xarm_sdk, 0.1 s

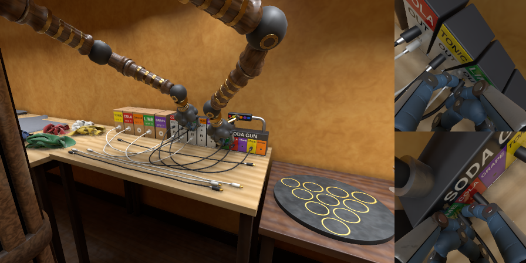R 794 -318 51, 62 -5 -78, -78 8 -63, 0, tips 0 21 146, 16 1 178, 0 -25 105, -13 8 176. L 789 -113 114, 63 7 -78, 77 8 63, 0, tips 0 -21 145, 14 -3 177, 0 25 105, -14 -6 177. Base. Camera -224 -607 429, 87 39 -29, 41 -91 1
right.set_servo_cartesian([793.6, -318.5, 51.2, -141.2, 0.4, -95.3])
right.set_gripper_position(0)
right.move_thumb(0.0, 21.0, 145.6)
right.move_index(16.0, 1.4, 178.0)
right.move_middle(0.0, -24.7, 105.0)
right.move_ring(-13.0, 8.4, 176.4)
left.set_servo_cartesian([788.8, -113.4, 114.2, 141.0, -0.3, 96.3])
left.set_gripper_position(0)
left.move_thumb(0.0, -21.0, 145.1)
left.move_index(14.3, -3.1, 176.6)
left.move_middle(0.0, 25.0, 104.6)
left.move_ring(-14.4, -5.9, 177.0)
base.move(0.0, 0.0, 0.0)

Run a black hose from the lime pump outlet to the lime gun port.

right.set_servo_cartesian([796.6, -318.3, 52.9, -141.0, 0.4, -95.2])
right.move_thumb(0.0, 26.7, 138.3)
right.move_index(0.3, 0.5, 169.2)
right.move_middle(0.0, -25.2, 112.3)
right.move_ring(2.9, 2.1, 167.0)
left.set_servo_cartesian([794.0, -113.6, 116.0, 140.7, -0.2, 96.3])
left.move_thumb(0.0, -26.8, 137.3)
left.move_index(-4.0, -0.1, 165.4)
left.move_middle(-0.1, 25.5, 111.9)
left.move_ring(4.0, -0.7, 165.8)
base.move(0.0, 0.1, 0.0)
